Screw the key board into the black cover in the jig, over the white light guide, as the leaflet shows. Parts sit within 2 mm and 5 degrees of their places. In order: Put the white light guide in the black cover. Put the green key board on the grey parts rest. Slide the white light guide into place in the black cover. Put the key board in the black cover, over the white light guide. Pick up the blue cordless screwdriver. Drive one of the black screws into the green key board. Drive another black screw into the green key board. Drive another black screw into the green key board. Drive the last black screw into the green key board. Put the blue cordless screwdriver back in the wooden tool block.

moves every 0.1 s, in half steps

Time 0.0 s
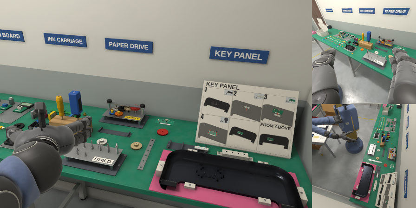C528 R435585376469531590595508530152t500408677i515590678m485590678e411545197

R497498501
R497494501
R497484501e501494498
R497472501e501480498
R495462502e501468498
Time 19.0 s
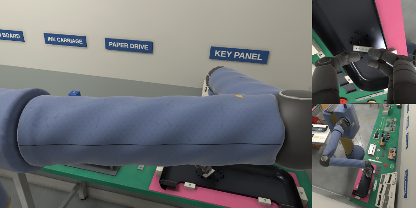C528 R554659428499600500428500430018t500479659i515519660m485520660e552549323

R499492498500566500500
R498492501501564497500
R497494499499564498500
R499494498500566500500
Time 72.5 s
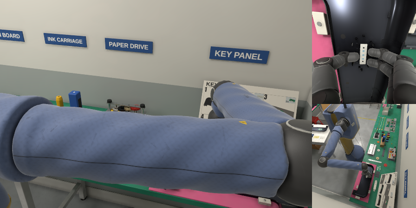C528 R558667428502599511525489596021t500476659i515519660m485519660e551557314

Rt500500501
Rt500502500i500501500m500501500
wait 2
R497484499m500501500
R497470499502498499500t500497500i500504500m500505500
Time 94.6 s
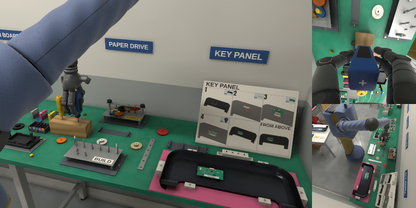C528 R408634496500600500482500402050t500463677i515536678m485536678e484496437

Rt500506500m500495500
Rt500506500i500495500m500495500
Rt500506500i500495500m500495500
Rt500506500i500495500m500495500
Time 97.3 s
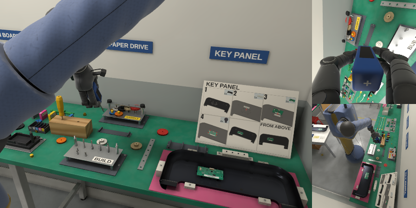C528 R442607470511584553505553415036t500472676i515531678m485530678e516482389

R607498472495486476500e562536416
R607498476493486475500e557538418
R607496478490486474500e553538420
R609496478490484474500e550542417
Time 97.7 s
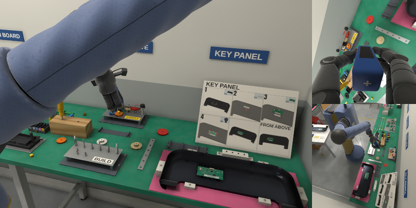C528 R465608465520584550523546414036t500472676i515530678m485530678e528489371

R607496478488484475500e548544418
R609496478488484475500e545548416
R610496479488482475500e540550419
R612496479488482475500e537552417
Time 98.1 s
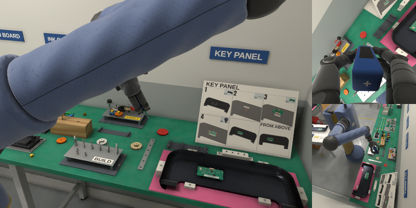C528 R489608461528584547541534416036t500472676i515530678m485530678e537498354

R612496479487484477500e532554421
R610496479487484477500e533562423
R612496479487484477500e535584429
R612496479485484478500e533586430
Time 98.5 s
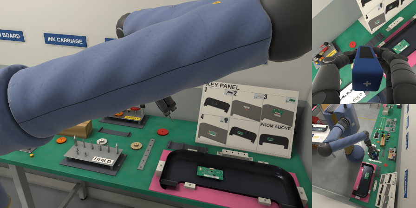C528 R513608456535583544556519419036t500472676i515530678m485530678e544511338

R614498478485484478500e524574433
R612496479486486480500e515558439
R612494481485486482500e512554442
R618488489479488491500e508540459
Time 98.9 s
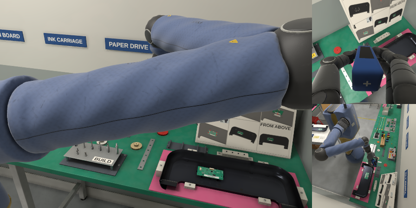C528 R537609452541583539566503425036t500472676i515530678m485530678e548524325

R621484499473490502500e503516486
R618484513467490515500e498484522
R614486523463492527500e492458559
R602496527465494531500e489450588
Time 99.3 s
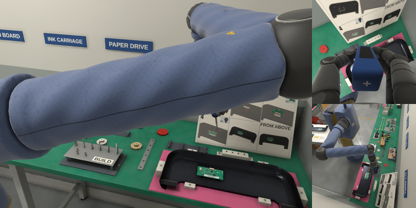C528 R561607455526594520572495431036t500472676i515530678m485530678e547522329

R594508526467494532500e486456610
R584530524471494530500e486472621
R574550521474494527500e484490632
R555560515482494520500e488510608
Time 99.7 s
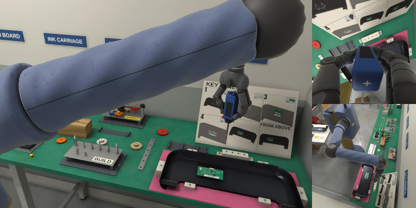C528 R579617459503600500576498435036t500472676i515530678m485530678e544515353

R531562508e498524563
R509550496498498501500
R500530494
R495514498t500526490i500476492m500477493
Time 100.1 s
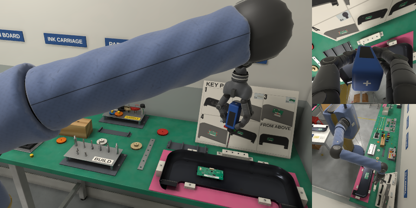C528 R581627460500600498577499437036t500472676i515530678m485530678e544518360

R496504500
R498500501
hold
hold
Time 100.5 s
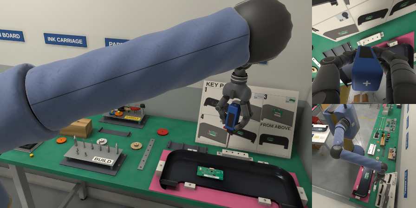C528 R581628460501600498577498437036t500472676i515530678m485530678e544519361

hold
hold
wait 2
R497496499
R499500498
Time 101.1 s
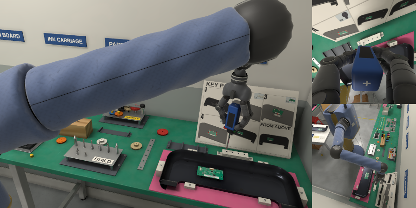C528 R581628460501600498577498437036t500472676i515530678m485530678e544519360

R500502500
R500502500
R497500499
R497498499
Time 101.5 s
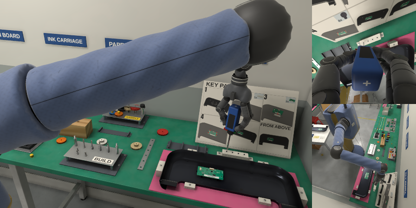C528 R582630460501600498577498437036t500472676i515530678m485530678e544520361

R497498499
hold
R497498497
hold
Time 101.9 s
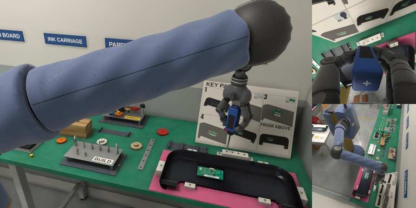C528 R582630460501600498577498437036t500472676i515530678m485530678e544520361

R497498497
hold
R496498500
R497498499
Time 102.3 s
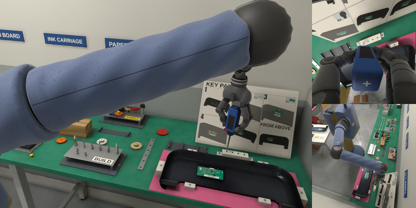C528 R582631460501600499577498437036t500472676i515530678m485530678e544521361

R497500499
hold
hold
hold
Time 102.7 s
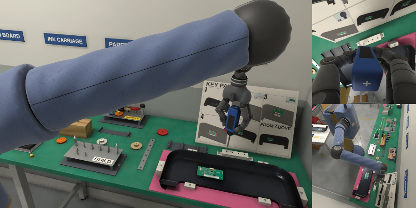C528 R582631460501600499577498437036t500472676i515530678m485530678e544521361

hold
hold
hold
hold
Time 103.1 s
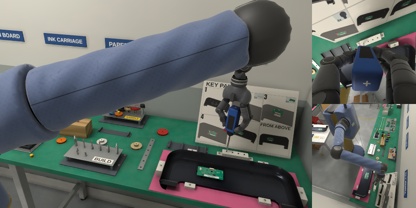C528 R582631460501600498577498437036t500472676i515530678m485530678e544521361

hold
hold
hold
hold
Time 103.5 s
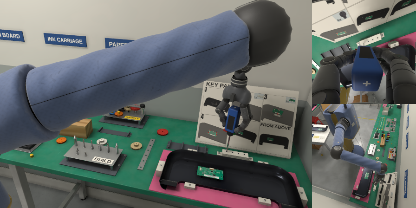C528 R582631460501600498577498437036t500472676i515530678m485530678e545521361

hold
hold
hold
hold
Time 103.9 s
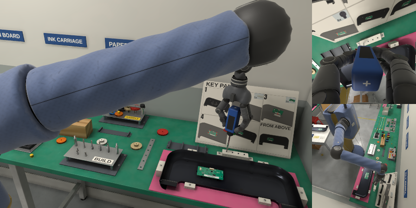C528 R582631460501600498577498437036t500472676i515530678m485530678e545521361

R497498499
R497500499
hold
hold
R497488497
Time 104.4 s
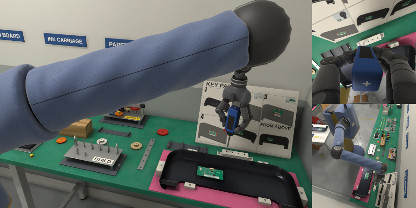C528 R582631460501600498577498437036t500472676i515530678m485530678e545521361

R497474497
R497460497
R493450492
R487446477
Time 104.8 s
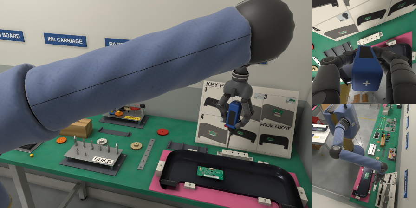C528 R581624459501600499577498437036t500472676i515530678m485530678e544519359

R481448460e501486463
R471460436e508496437
R465476419e514514418
R465490413e513520416
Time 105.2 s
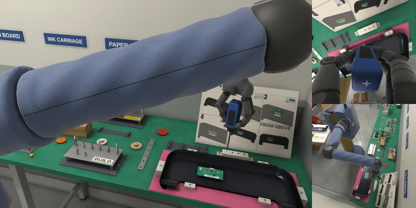C528 R576618445501600499577498437036t500472676i515530678m485530678e546518344

R466496417497500499500e507514422
R468498429e501504435
R478498459e499500464
R490498485e499500492
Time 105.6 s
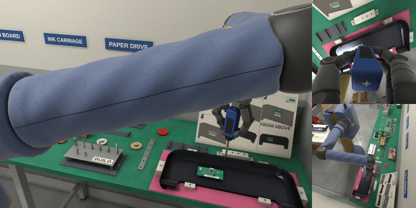C528 R571618433502600499577498437036t500472676i515530678m485530678e547520330

Re500498506
R498496501
hold
hold
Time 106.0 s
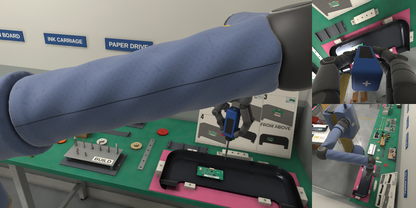C528 R571619433502600498577497437036t500472676i515530678m485530678e547520330

hold
hold
R496494500
hold
hold
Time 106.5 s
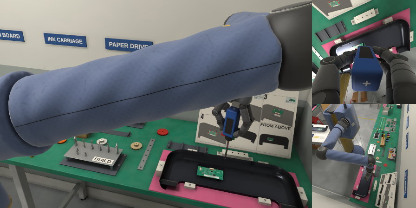C528 R571619433502600498577497437036t500472676i515530678m485530678e547519330

R497494499502500499500
hold
hold
hold
Re500494506
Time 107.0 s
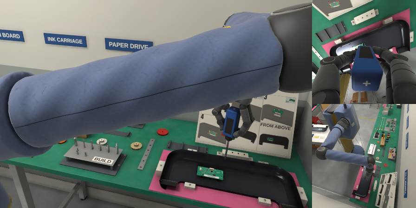C528 R571619434502600498577498437036t500472676i515530678m485530678e547520330

Re502490506
Re503490507
Re505490507
Re505488507
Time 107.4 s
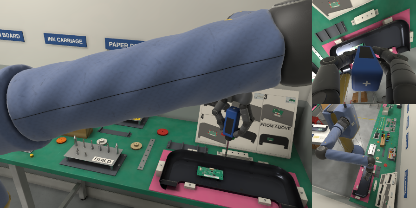C528 R571619434502600498577497437036t500472676i515530678m485530678e547517330

R497496499e505482507
Re505482507
Re505478507
Re505478507
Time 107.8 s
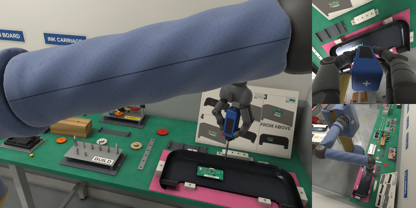C528 R571619434502600498577497437036t500472676i515530678m485530678e548513331

Re505478507
Re505480507
Re505480507
R495494498e505478507
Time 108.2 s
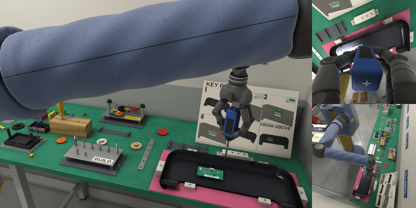C528 R571619434502600498577497437036t500472676i515530678m485530678e549508332

Re505474509
Re504472511
Re504472511
Re504472511
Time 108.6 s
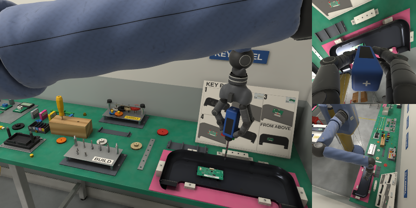C528 R571619434502600498577497437036t500472676i515530678m485530678e549501333

Re503470514
Re502474512
Re502482510
R497492499e503486507
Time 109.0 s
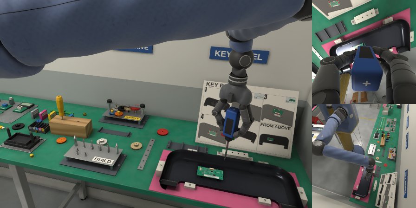C528 R571619434502600498577497437036t500472676i515530678m485530678e550495335

Re503492507
hold
R497492497e500496506
hold
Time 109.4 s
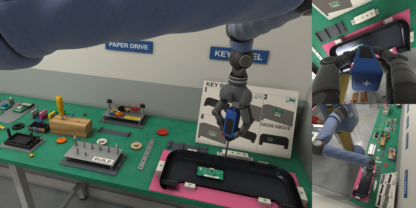C528 R571619434502600498577497437036t500472676i515530678m485530678e550494335

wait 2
Rm500477492
hold
R495494498
R491498488
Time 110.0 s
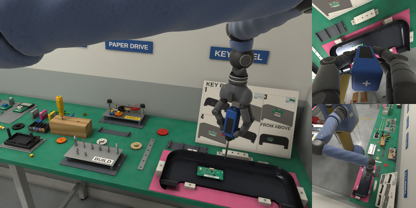C528 R571619433502600498577498437036t500472676i515530678m485530678e550493335

R489500476e505526479
R483506461e507546457
R481514451e507560450
R484526457498498501500e505556464
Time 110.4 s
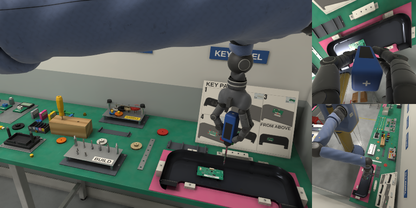C528 R568621427502600498577497437036t500472676i515530678m485530678e551502326

R489532472e504542481
R491528486e502528495
R494518496e502520499
R496506500e502516499
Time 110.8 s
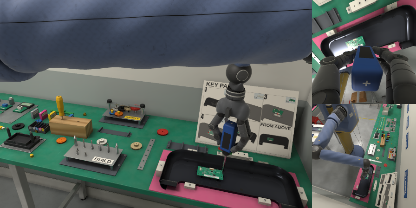C528 R567628423502600498578497437036t500472676i515530678m485530678e552508323

R497500499
hold
hold
hold
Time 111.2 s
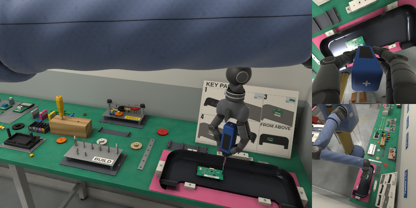C528 R567629423502600498578497437036t500472676i515530678m485530678e552509323

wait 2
R496496500
R496498501
R496500501
R496500501
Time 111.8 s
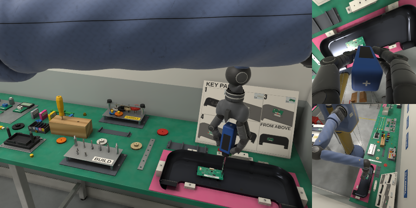C528 R567629423502600498578497437036t500472676i515530678m485530678e552509323

R496500500
R497498499
R497498497
R497498497
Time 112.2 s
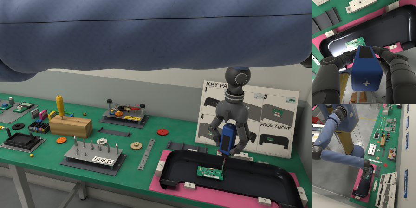C528 R567630423502600498578497437036t500472676i515530678m485530678e552510324

R497498499
R497498499
R497498499
R497498497t500525491i500476491
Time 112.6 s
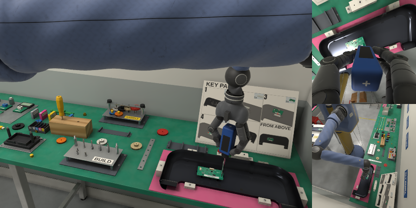C528 R567631424502600498578497437036t500472676i515530678m485530678e552510324

hold
hold
R497498499
hold
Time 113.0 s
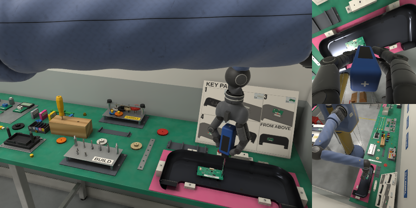C528 R567631423502600498578497437036t500471677i515529677m485529678e552510324

hold
hold
hold
R496500500
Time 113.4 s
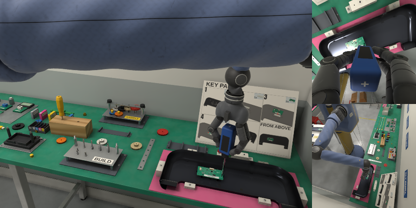C528 R567631423502600498578497437036t500471677i515529677m485529677e552510324

hold
hold
hold
hold
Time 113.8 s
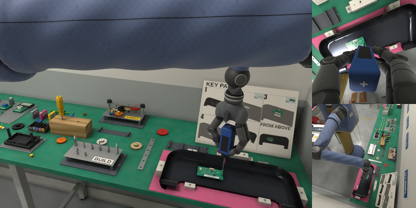C528 R567631424502600498578497437036t500471677i515529677m485529677e552510324

hold
hold
hold
hold
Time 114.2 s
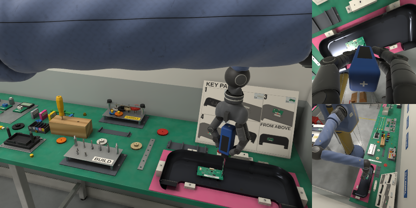C528 R567631424502600498578497437036t500471677i515529677m485529677e552510324

hold
hold
hold
hold
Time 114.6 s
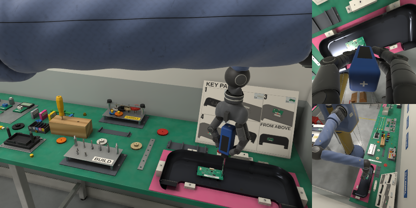C528 R567631424502600498578497437036t500471677i515529677m485529677e552510324

hold
hold
R497500499t500527490i500478493
R497506499
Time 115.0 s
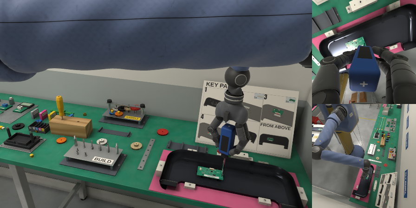C528 R567631424502600498578497437036t500471677i515529677m485529677e552510324

R497510499
R497510497500502500500
R499512496
hold
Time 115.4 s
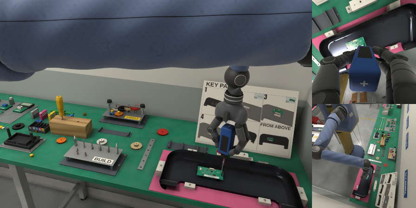C528 R566631424502600498578497437035t500471677i515529677m485529677e552510325

R499514498t500529488i500479494m500479494
R499514496500502500500
hold
hold
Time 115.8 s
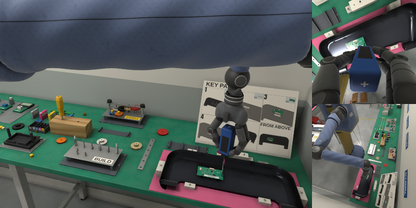C528 R567632424501600498577498436035t500472676i515530677m485529677e552510325

R499512496
hold
R497512497500502500500
hold
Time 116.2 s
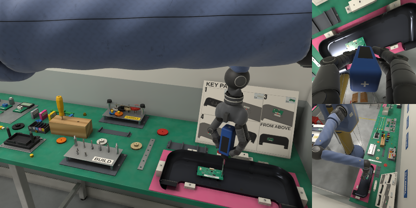C528 R567632424502600498577497436035t500472676i515530677m485530677e552510325

R497514497
hold
hold
hold
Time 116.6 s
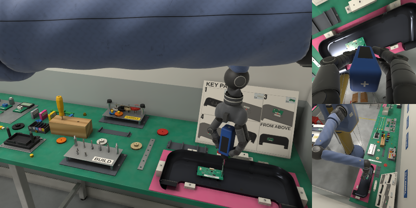C528 R567633424502600498577497436035t500472676i515530677m485530677e552510325

R500514494501502502500
hold
R496514495500502500500
R497514497500502500500
